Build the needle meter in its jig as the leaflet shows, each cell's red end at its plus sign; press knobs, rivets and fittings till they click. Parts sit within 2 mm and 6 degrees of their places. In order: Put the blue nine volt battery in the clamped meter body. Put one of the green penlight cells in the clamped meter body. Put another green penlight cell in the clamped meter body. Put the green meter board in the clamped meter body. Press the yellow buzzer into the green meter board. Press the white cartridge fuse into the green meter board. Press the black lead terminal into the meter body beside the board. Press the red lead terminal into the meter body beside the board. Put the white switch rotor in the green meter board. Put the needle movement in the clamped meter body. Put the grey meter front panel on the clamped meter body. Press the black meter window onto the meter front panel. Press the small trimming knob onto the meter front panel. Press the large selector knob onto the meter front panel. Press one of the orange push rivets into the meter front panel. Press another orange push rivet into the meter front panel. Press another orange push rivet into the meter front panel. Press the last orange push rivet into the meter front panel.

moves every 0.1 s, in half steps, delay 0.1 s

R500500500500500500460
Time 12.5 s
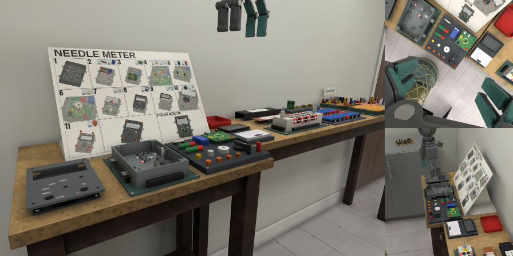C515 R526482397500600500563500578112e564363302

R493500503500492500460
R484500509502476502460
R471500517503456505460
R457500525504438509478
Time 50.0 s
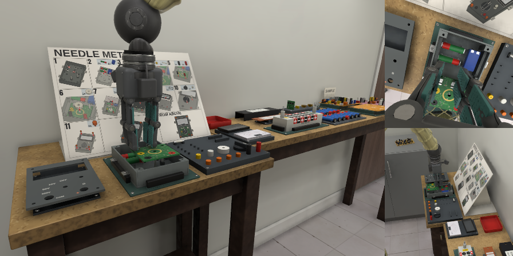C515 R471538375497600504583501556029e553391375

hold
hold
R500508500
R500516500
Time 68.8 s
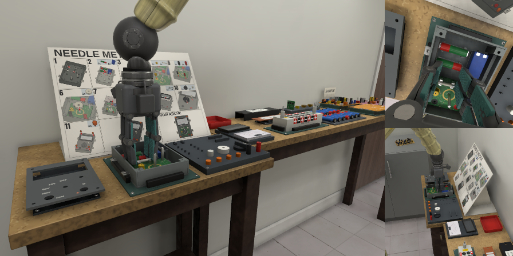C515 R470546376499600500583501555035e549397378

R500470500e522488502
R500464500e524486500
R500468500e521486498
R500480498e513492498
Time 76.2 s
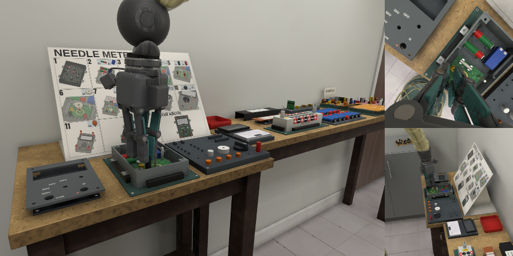C515 R474540362494600504556500583010e553389372

R500512500
R500508500
hold
hold
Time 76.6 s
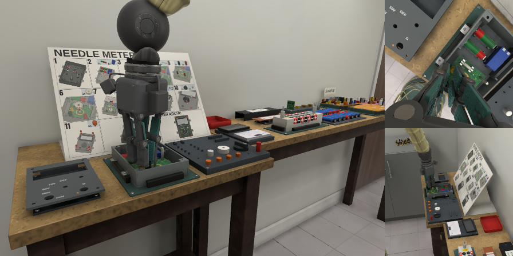C515 R474542362494600504556500583010e551390371

hold
R500508500
R500514498
R500516498
hold
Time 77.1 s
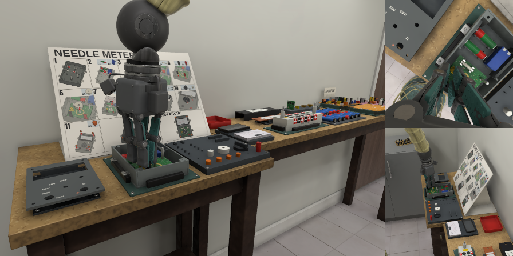C515 R474542362494600504556500583010e550390371

R500508500500500502500
R500502500e506500503
R500500500e503500505
Re500500502
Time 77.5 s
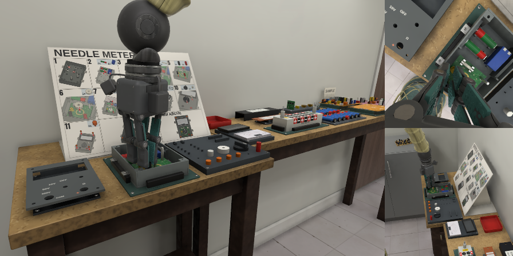C515 R474542362493600504556500583010e551390371

hold
hold
R500500500500500500510
R500500500500500500505
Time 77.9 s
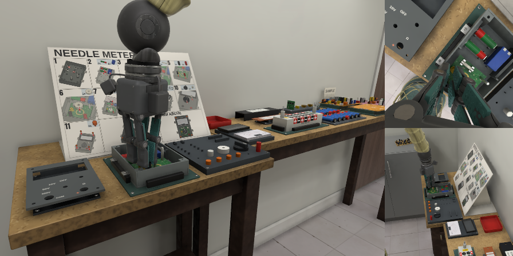C515 R474542362493600504556500583010e551390371

hold
hold
R500494500
R500486500
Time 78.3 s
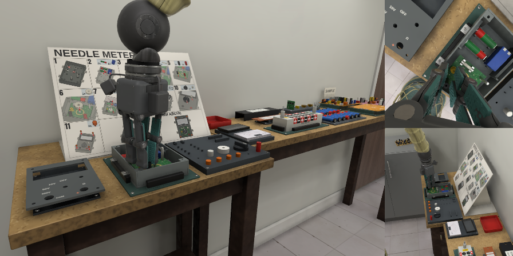C515 R474542362493600504556500583015e551390371

R500480498
R500480498
R500486500
hold
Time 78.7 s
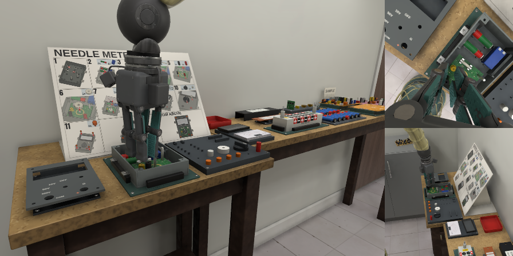C515 R474538362493600504556500583015e553388371

hold
hold
R517500509500506500505
R537500521500512500500
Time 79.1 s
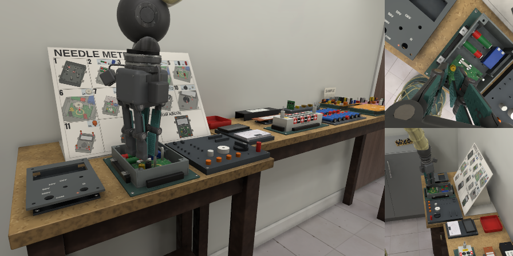C515 R474538362493600504556500583015e554388371

R559500535500520500500e540484505
R575500546500526500500e550480505
R586500552500528500500e555478502
R588498554500530500500e557476500
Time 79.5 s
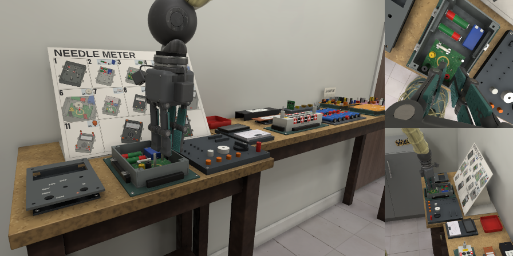C515 R488538371494600505569501573020e562385372

R590498555500530498500e555480500
R590500555500530498500e555482502
R590500555500530498500e553482499
R592498555502532498500e553484499
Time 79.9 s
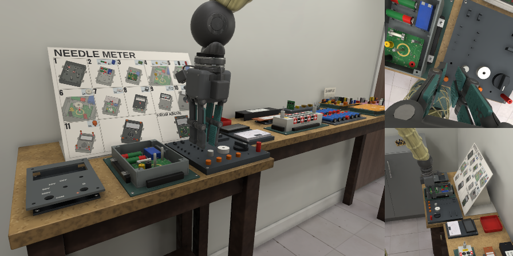C515 R507538383495600506583501556020e574381373

R592498555502532498500e553486499
R588500554500530500500
R586502554500530498500
R580500551500528498500
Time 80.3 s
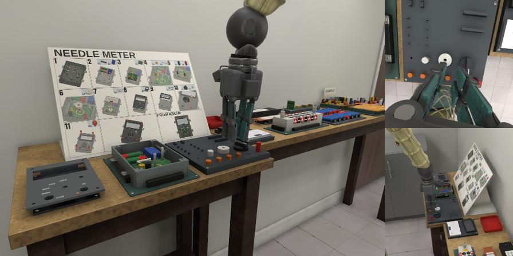C515 R527538395496600507594501535020e587378374

R562500538502522498500
R544502526502514498500
R525502517500508498500e512500502
R513500508500506498500e509502504
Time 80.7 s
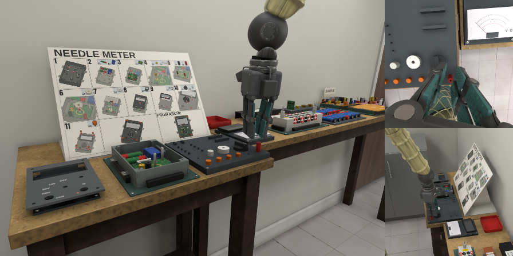C515 R539539402497600507598501521020e594377373

R507502505e502500500
R504502501e496500499
R500500500e496500499
hold
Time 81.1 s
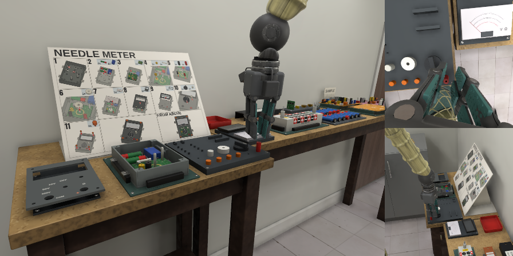C515 R541539403498600507598500519020e596377374

hold
hold
R500510498
R500522498
R498522500
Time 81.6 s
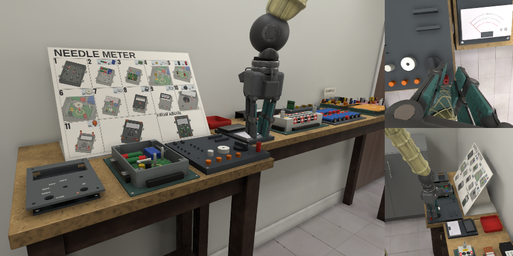C515 R541540403498600508598500519020e595377374

R498514500
R500506498
R500504498
hold
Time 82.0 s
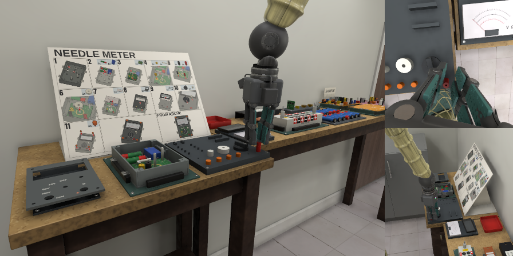C515 R540543403498600507598500519020e590379375

hold
hold
R500498500500500502480
hold
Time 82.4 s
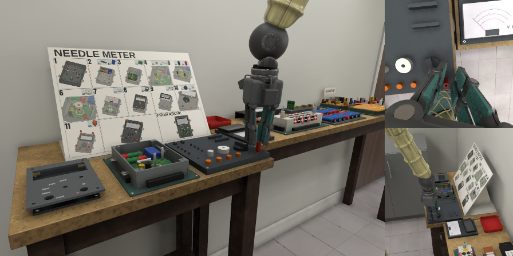C515 R540544403498600508598500519020e590379375

hold
hold
R498496498
R500478498
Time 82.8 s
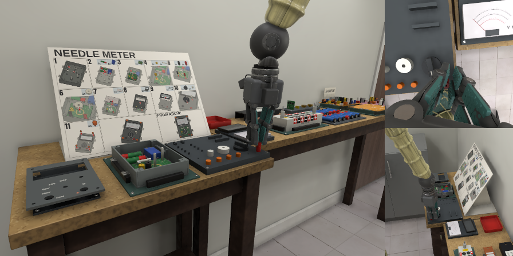C515 R540543403497600507598501519010e591379376

R498456498
R489440492e555480479
R474436485e545480476
R448448470e507484473
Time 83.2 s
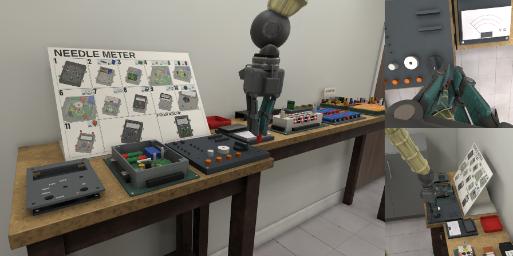C515 R540535402497600508598501519010e599376372

R423462454e467488472
R408478445e439492475
R405490442e429498479
R405498442e424504482
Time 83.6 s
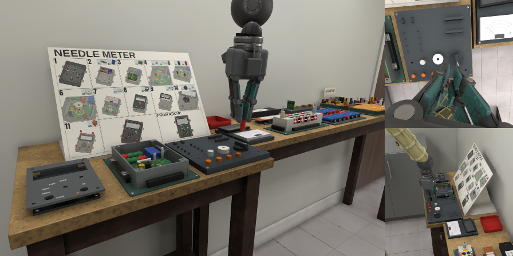C515 R525526394498600508598500519010e593372366

R406500445e426508483
R407504443e422510480
R407510443e418512479
R410524447e412520482
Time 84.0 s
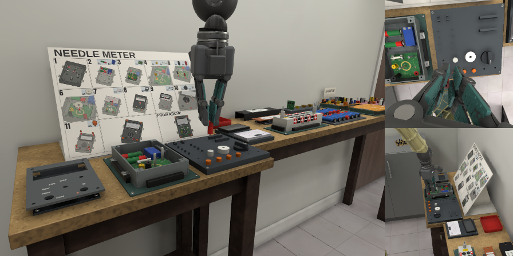C515 R505526381498600508598500519010e576373361

R419536453e411526484
R447546468e426528491
R473546483e445524498
R493536495e465518504
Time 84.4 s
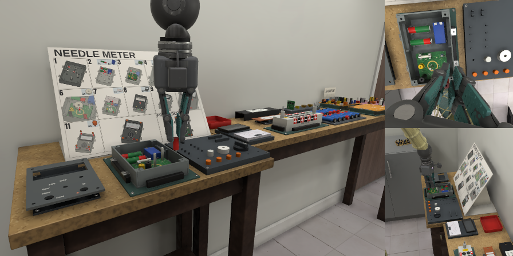C515 R489533371498600507598500519010e558377357

R498524500e479512502
R500512502e490506500
R500506500e496504501
hold
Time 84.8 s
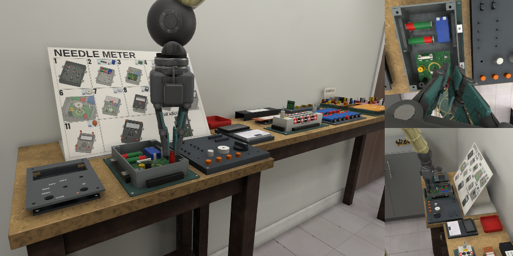C515 R487539371498600507598501519010e553380357

hold
hold
R500504500
R500508502500502498500
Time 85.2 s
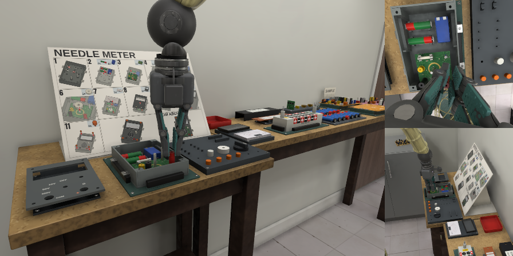C515 R487539371497600507598501519010e553380357

R500514502
R500514500
hold
hold
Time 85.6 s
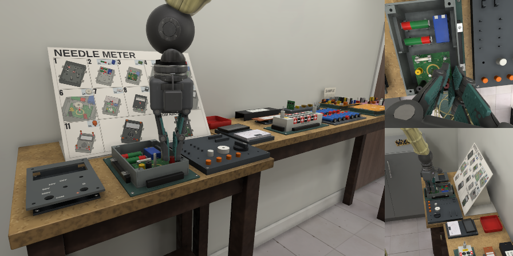C515 R487542371498600507598500518010e550382357

hold
R500502500
hold
R500510500
R500516498
R498518500
